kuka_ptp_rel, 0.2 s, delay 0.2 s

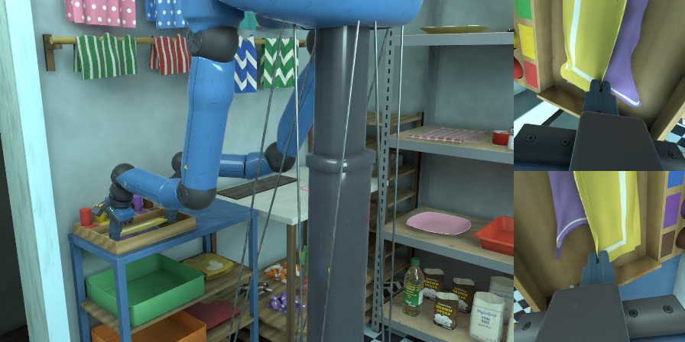R joints -29 16 75 -12 -71 -59, 562 1 764, 39 -1 -92, 92 0 39, 2. L joints 1 6 88 0 -71 -91, 563 218 764, 39 0 -92, -92 0 -39, 2. Torso joints 678. Base. Camera -742 963 1323, 66 -71 -24, -73 -68 -1

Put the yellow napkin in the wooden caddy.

R: PTP_REL {A1 -0.03, A2 -0.17, A3 -0.11, A4 -0.03, A5 0.28, A6 0.09}
R: GRIP(0.0)
L: PTP_REL {A1 -0.19, A2 0.01, A3 -0.34, A4 -0.31, A5 0.00, A6 0.18}
L: GRIP(5.1)
